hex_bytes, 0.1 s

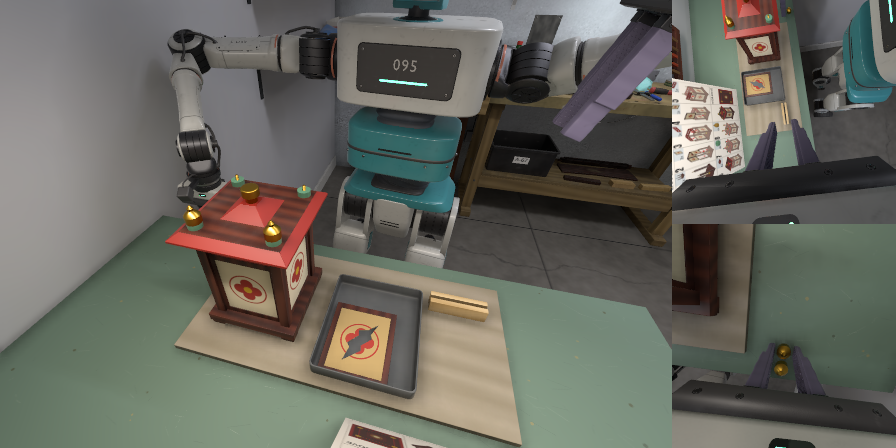R -291 536 610, 0 100 0, -97 0 26, 33. L 297 142 384, -30 95 8, 26 0 97, 28. Base. Camera 552, 0 62 78, 100 -1 0

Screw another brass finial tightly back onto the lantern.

800800800800800800DAA800800800800800800C88800800800
